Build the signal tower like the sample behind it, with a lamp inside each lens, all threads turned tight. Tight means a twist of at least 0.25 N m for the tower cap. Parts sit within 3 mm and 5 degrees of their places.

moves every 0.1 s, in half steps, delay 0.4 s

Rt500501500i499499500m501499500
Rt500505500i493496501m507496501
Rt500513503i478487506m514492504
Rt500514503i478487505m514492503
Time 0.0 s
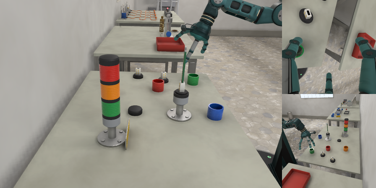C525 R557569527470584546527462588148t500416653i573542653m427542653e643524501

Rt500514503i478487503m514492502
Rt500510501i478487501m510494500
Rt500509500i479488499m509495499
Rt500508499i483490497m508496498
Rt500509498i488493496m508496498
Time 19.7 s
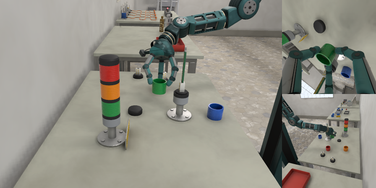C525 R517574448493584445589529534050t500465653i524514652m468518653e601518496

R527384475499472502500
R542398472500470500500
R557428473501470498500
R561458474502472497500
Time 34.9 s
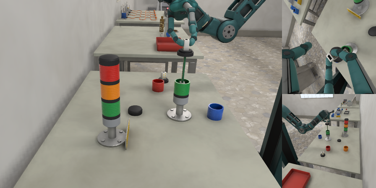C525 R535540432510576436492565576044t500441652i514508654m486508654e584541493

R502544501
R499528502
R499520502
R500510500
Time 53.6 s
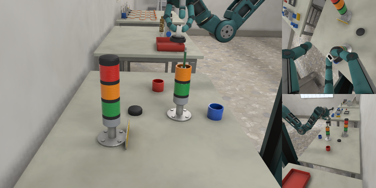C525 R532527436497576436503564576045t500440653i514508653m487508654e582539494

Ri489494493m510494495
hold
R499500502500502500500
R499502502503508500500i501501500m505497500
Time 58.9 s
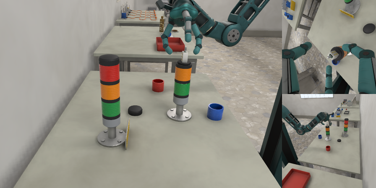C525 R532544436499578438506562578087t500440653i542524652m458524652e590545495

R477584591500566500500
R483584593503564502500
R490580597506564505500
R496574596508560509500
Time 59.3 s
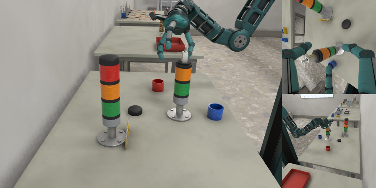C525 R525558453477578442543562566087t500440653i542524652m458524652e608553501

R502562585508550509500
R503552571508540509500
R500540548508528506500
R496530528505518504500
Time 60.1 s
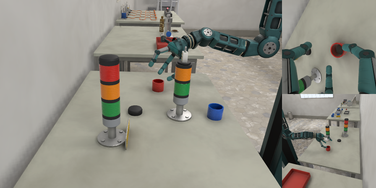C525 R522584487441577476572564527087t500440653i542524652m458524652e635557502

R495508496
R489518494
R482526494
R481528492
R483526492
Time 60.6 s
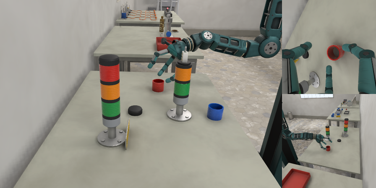C525 R521586489439577479573564525087t500440653i542524652m458524652e635557502

R488518496
R494508498
R498502499502500501500
hold
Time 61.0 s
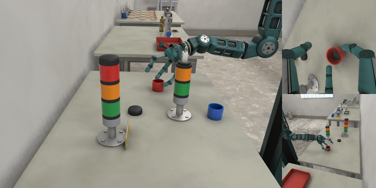C525 R518592487439577479573564525087t500440653i542524652m458524652e631557502

R502502501
hold
hold
Ri492495500m508495500
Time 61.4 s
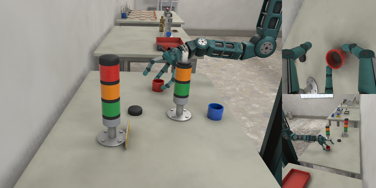C525 R517593487439577480572564525087t500440653i542524652m458524652e631557502

Ri488493500m512493500
hold
hold
hold
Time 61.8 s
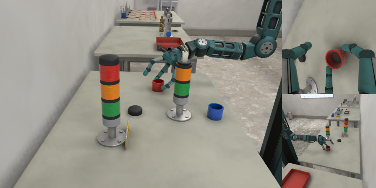C525 R517594487439577480572564525086t500440653i541524652m459524652e631557502

Ri495497500m505497500
Ri493496499m507496499
Ri491495499m509495498
Ri490494498m510494497
Ri489494497m511494496
Ri488493496m512493495
hold
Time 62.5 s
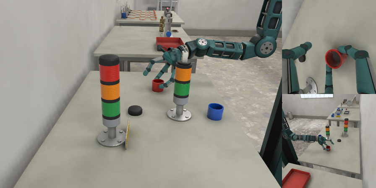C525 R517594487439577480572564525072t500440653i532518653m468518653e631557502

R500496497
R501482493500498500500
R501466486498494499500
R499446469498488499500
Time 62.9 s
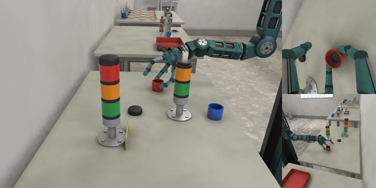C525 R517594487439577480572564525071t500440653i531518653m469518652e631557502

R496430451498482499500
R494414437498476499500
R492402430497472500500
R494396427497470500500
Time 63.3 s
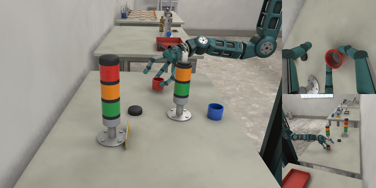C525 R517589485440577477572564527071t500440653i531518653m469518652e630557502

R498394428498470503500
R506394428498470503500
R511394427499470504500
R520396426499470504500
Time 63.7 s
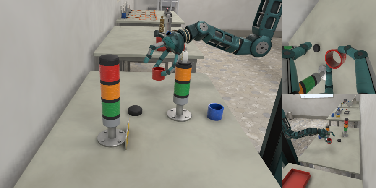C525 R515570471445577466566564539071t500440653i531518653m469518652e620556501

R528400425499468504500
R539410424500468503500
R549422424502468501500
R554444431501468498500
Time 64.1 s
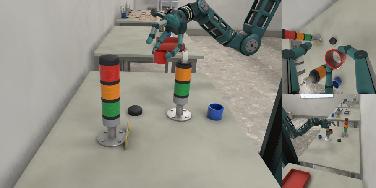C525 R517547455452575455554566551071t500440653i531518653m469518652e607553497

R553468440502472497500
R542492457501480496500
R527504473501488496500
R511506489
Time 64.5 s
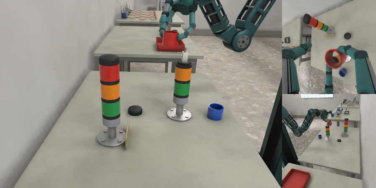C525 R526530439462575446540566563071t500440653i531518653m469518652e596548491

R502502497
hold
hold
R502516501502500501500
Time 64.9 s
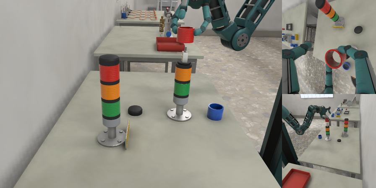C525 R534528430471576442533564569071t500440653i531518653m469518652e595547489

R502534504504500501500
R502550504
R502558501502500501500
R500556500
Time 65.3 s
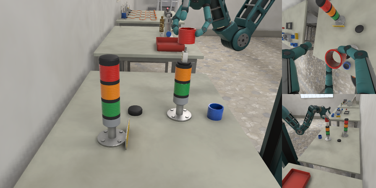C525 R534529430471577442533564569071t500440653i531518653m469518652e596547489

R500544500
R500532500
R500520500
R500510500
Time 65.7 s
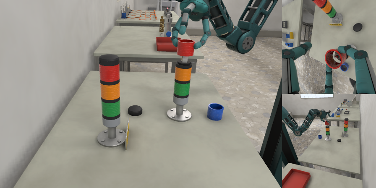C525 R534541430471577444533563570071t500440653i531518653m469518652e603551491

hold
Ri499499499m501499501
R500502500i498499498m502499501
Rt500511500i510506500m490505501
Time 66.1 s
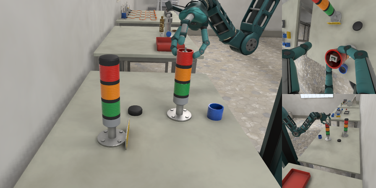C525 R534545430471577444533563570071t500440653i531518653m469518652e606552492

Ri516509499m485508499
Ri518511500m487508498
Ri508505500
Ri499499500m500500499
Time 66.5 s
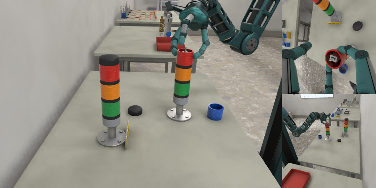C525 R534545430471577444533563570073t500442653i533519652m467519653e606552492

Ri494497500m503498501
hold
hold
hold
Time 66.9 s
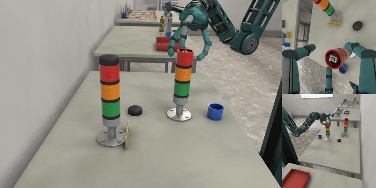C525 R534546430471577444533563570087t500451653i547527653m455526651e606552492

hold
R500482500
R497464500500498503500
R484446498503496510500
R467436494508494519500
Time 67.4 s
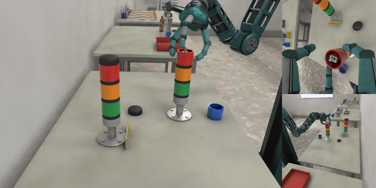C525 R534546430471577444533563570081t500451653i543525653m458524653e606552492

R438440495518492532500
R414454496528488542500
R404484506537484544500
R405516514543482542500
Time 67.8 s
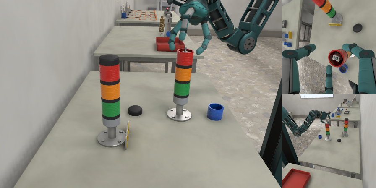C525 R532537430468577444528564572081t500451653i542525653m458524653e599549490

R411552522548480536500
R423576526549476531500
R440596524549472526500
R456608521548468520500
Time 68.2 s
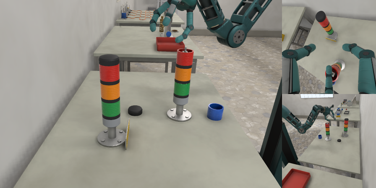C525 R513530431451576458504550586081t500451653i542525653m458524653e586541486

R472618519546464516500
R485620516543462513500
R498620509539458512500
R507614501535456510500
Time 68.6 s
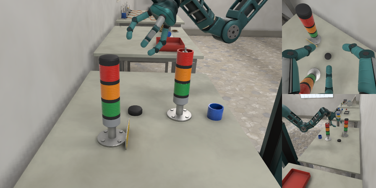C525 R498548437442577476480515597081t500451653i542525653m458524653e583538485

R513600493528460507500
R511580489521466506500
R506556489513474506500
R500536490508484503500
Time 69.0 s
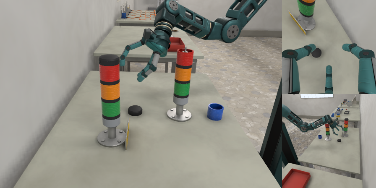C525 R496573440441578482452483586081t500451653i542525653m458524653e583539485

R498516493
hold
R500500500500500500500
hold
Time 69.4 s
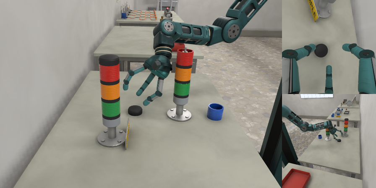C525 R498588438442579480436471571081t500451653i542525653m458524653e582538484

hold
R494508498
R488518496
R485526493
R482530494
R484526495
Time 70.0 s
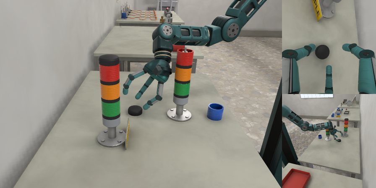C525 R497591437442579480435469569081t500451653i542525653m458524653e581536483

R488516496
R494508498
hold
hold
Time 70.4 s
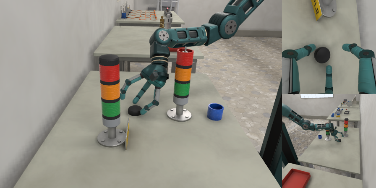C525 R494596436442579480435469569081t500451653i542525653m458524653e576532481

Rt500512500i509505500m508495500
Rt500515500m512493500
hold
Rt500505500
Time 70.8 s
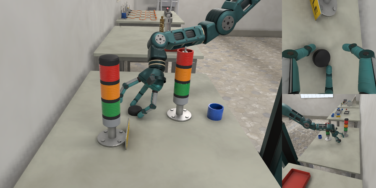C525 R493598435442579480435469569081t500451653i542525653m458524653e575530481

Rt500503499m506497499
Rt500504499m508495498
Rt500505498m511494497
Rt500507498m512493496
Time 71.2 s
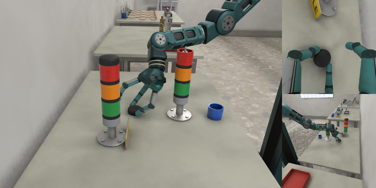C525 R493598435442579480435469569072t500464653i551529653m467519653e575530481

Rt500509498m513492496
Rt500511498m513492496
hold
hold
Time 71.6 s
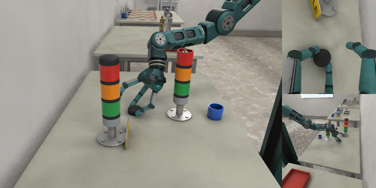C525 R493598435442579480435469569071t500463653i551529653m469518653e575530481

hold
R500494500e500494500
R500480500e500480500
R500464500e500464500
R502452501e500456500
